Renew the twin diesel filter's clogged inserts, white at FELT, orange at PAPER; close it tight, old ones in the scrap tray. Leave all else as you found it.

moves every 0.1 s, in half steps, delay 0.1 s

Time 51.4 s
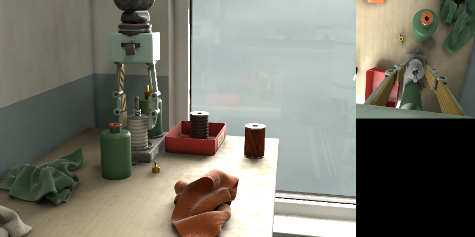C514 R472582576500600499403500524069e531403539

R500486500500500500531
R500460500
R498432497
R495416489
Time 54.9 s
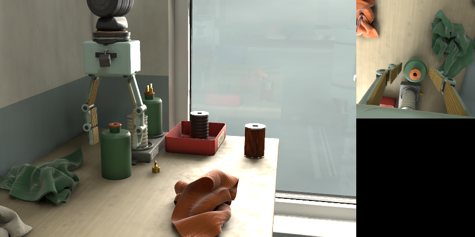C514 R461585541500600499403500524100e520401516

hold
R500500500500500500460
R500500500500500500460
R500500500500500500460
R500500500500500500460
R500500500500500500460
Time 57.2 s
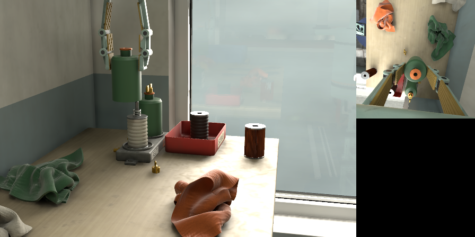C514 R468538562500600499403500524076e545375520

R521506570
R515508550
R510502527
R504498509
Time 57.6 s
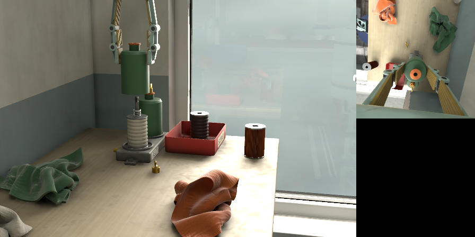C514 R472538576500600498403501524076e548377528

hold
hold
R499522498
R499550498
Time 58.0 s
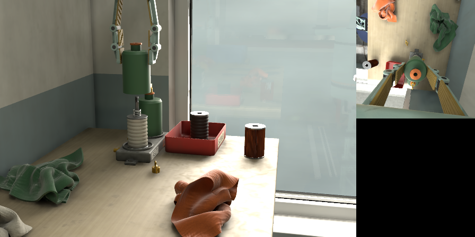C514 R473538577500600499403500524076e548377528

R499580498
R500592500
R500596500
R500592500
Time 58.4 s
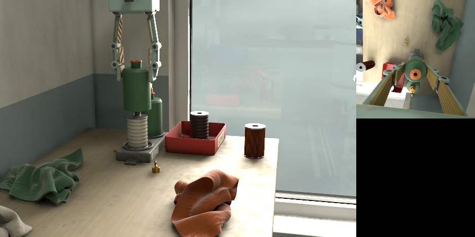C514 R472552577501600499403501524076e542384531

R501574497
R501554497
R500538500
R500532500
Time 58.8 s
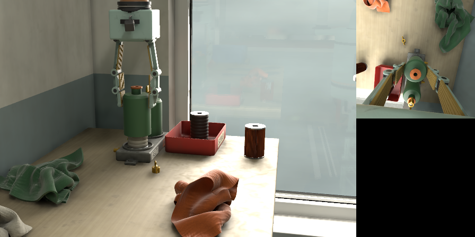C514 R472568577500600499403501524076e536394535

R500532500
R500530500
R500522500
R500516500
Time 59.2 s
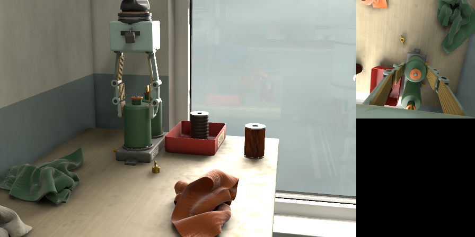C514 R472575577500600499403500524076e533398537

hold
hold
R502504499500500500512
hold
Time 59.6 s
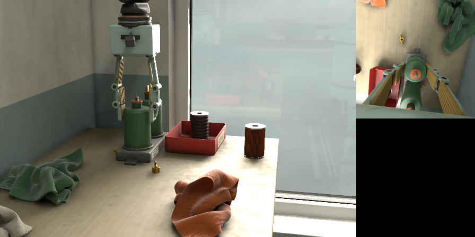C514 R472577577500600499403500524076e532399538

hold
hold
hold
hold
R500488500
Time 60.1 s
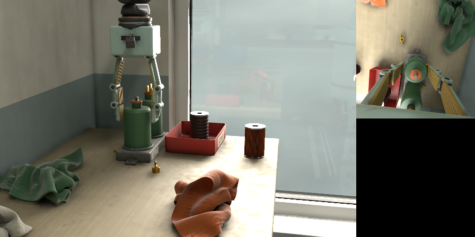C514 R472578577500600499403500524088e532400538

R500464500
R500434500
R498410501
R503404493500494500460
